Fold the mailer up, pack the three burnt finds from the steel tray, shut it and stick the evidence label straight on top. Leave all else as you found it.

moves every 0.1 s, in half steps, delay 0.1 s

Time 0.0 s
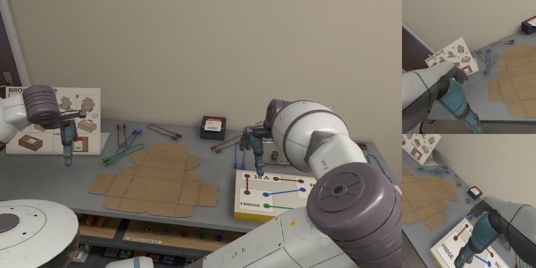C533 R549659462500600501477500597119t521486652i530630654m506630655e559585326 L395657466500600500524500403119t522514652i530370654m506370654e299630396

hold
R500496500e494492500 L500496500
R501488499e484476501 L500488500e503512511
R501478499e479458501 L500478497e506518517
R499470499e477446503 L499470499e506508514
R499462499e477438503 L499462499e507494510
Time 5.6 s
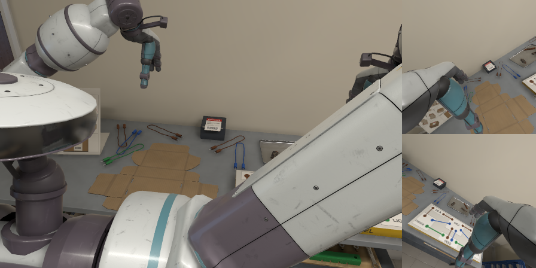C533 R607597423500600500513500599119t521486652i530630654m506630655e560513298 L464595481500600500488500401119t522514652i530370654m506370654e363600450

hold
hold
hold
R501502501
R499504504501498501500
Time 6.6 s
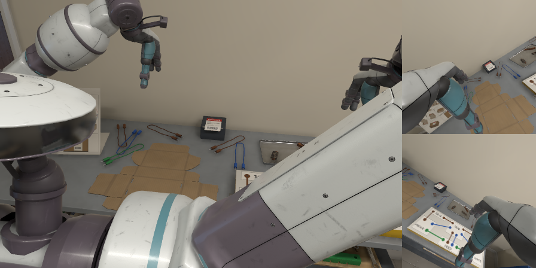C533 R605599426497600507510493599119t521486652i530630654m506630655e564517297 L464595481500600500488500401119t522514652i530370654m506370654e363600450

R490512521516496507500e530528487
R490512524516496507500e533530487
R489512525517496508500e537534489
R487514530520496508500e540538489
R486514531521496507500e541544487
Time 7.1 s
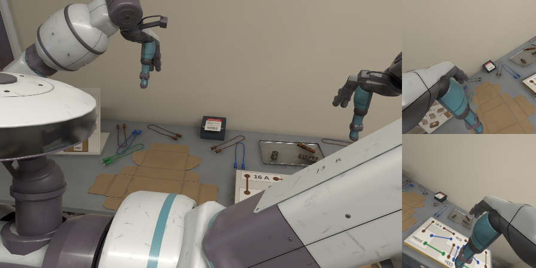C533 R602603434490597521507479598119t521486652i530630654m506630655e573525294 L464595481500600500488500401119t522514652i530370654m506370654e363600450

R484514533521496507500e542548489
R483512534521498510500e545552491
R483510537523500511500e547556490
R483512537524500510500e548562491
R482514538524500510500e548566494
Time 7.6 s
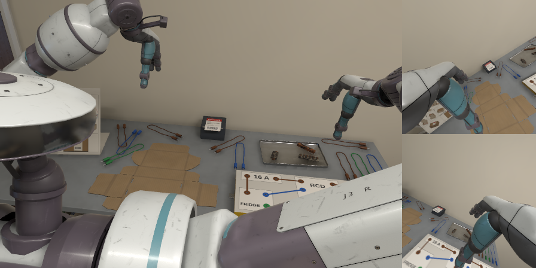C533 R597606444482590540508461592119t521486652i530630654m506630655e585539292 L464595481500600500488500401119t522514652i530370654m506370654e363600450

R480512540523502511500e548570497
R480512540523504511500e548574500
R477512540523504511500e548578503
R476512538520506511500e545582506
R475514540518506513500e544586510
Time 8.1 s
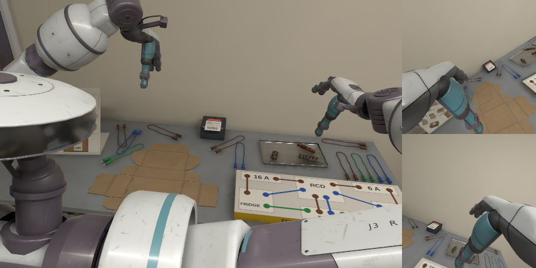C533 R592608454476579556515446583119t521486652i530630654m506630655e595554292 L464595481500600500488500401119t522514652i530370654m506370654e363600449

R475516540517508511500
R475516540516510510500
R475518540513510510500e537594523
R477520540510510510500e534598528
R479524538507512510500e528596531
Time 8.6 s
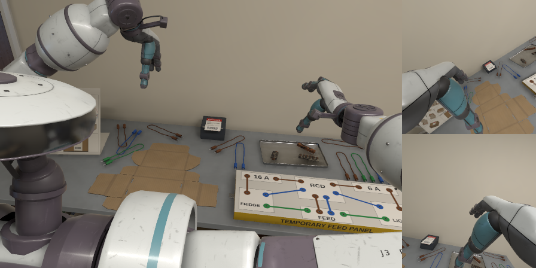C533 R585613467473567569528437572119t521486652i530630654m506630655e607581298 L464595481500600500488500401119t522514652i530370654m506370654e362600449

R477526540504512507500e524592535
R473528538503512506500e520592542
R466528537500510506500e516586544
R459532535494508506500e513588552
R458534534492508506500
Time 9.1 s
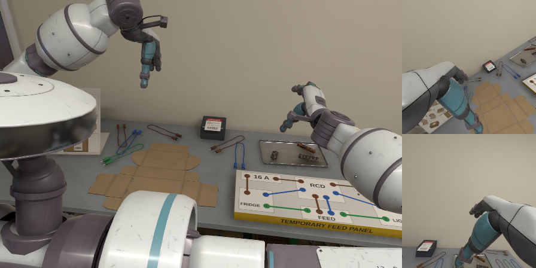C533 R577621477476566571539440569119t521486652i530630654m506630655e612605310 L464595481500600500488500401119t522514652i530370654m506370654e363600450

R458534534492508503500
R460540531489506500500
R463540531486506497500
R468538530483506494500
R465540527480506494500
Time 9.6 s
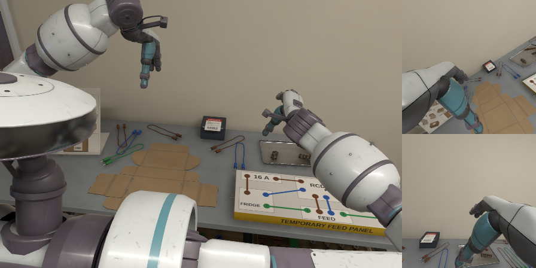C533 R567631485480574564544448573119t521486652i530630654m506630655e611626326 L464595481500600500488500401119t522514652i530370654m506370654e363600450

R459540524479504493500
R456538521479502490500
R452534517479498490500
R449530514477496492500e477542568
R445528510477494492500e473542569
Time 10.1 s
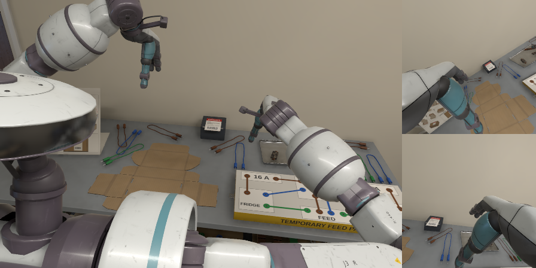C533 R555642490486587548540461583119t521486652i530630654m506630655e606639344 L464595481500600500488500401119t522514652i530370654m506370654e363600450

R445524507479494490500e473536566
R445520504479492490500e473526564
R446518503479490490500e472528559
R448514499482490490500e470522558
R450512496482490490500e472518554
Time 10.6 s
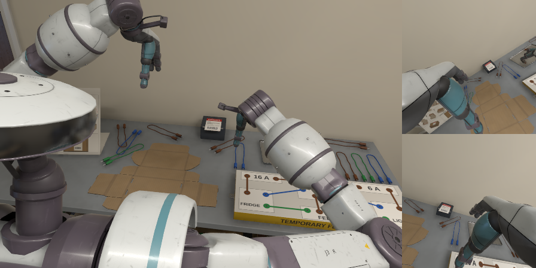C533 R540648490491595530531474592119t521486652i530630654m506630655e599647361 L464595481500600500488500401119t522514652i530370654m506370654e363600450

R453510496483490492500e472514551
R456504496483490492500e475510548
R459504493486490492500e476510544
R465502493487490493500e476510538
R467502493487490493500e477506534
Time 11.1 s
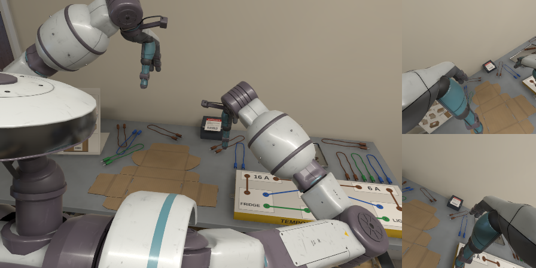C533 R529650488496599515520486597119t521486652i530630654m506630655e592650373 L464595481500600500488500401119t522514652i530370654m506370654e363600450

R473500493490492493500e482502530
R477502494492494494500e484504524
R482502496493494496500e486504520
R486498497494496497500e490500516
R490500496496496499500e493500510
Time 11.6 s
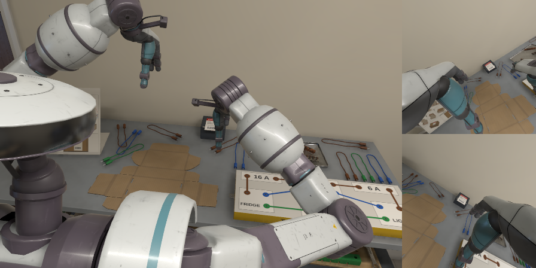C533 R523650486500600508514492599119t521486652i530630654m506630655e588651379 L464595481500600500488500401119t522514652i530370654m506370654e363600449

R496500499499498499500
hold
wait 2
Rt501500500i500501500
Rt525515503i501508497m500505500
Rt562551494i504527486m500517496
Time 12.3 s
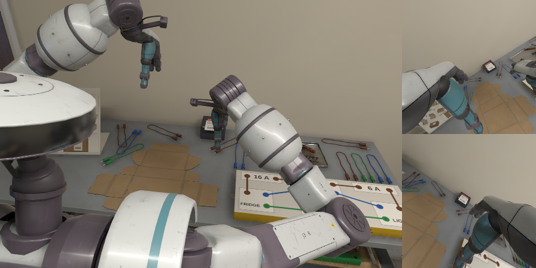C533 R523650486501600507513493599119t522486652i530630654m506630655e587651380 L464595481500600500488500401119t522514652i530370654m506370654e362600449

Rt572586472i506538476m500535490
Rt540606448i506535473m501544480
Rt494591447m501533482
Rt475555467i502509490m500518486
R499500499t478524486i501505494m500510490
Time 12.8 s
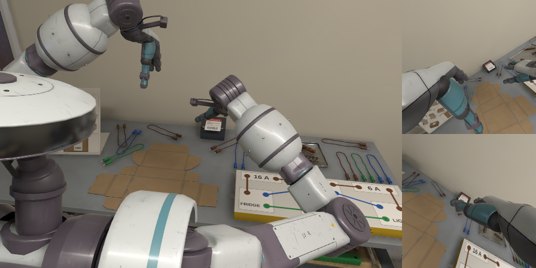C533 R523650486501600507513493599043t591613599i537672626m506681634e587651380 L464595481500600500488500401119t522514652i530370654m506370654e362600449

Rt487508497i500501498m500507493
Rt493504499
Li499500500m500510500
Rt500501498i501507492 Li496500500m500536493
Rt502499500 Li493500499m501563468
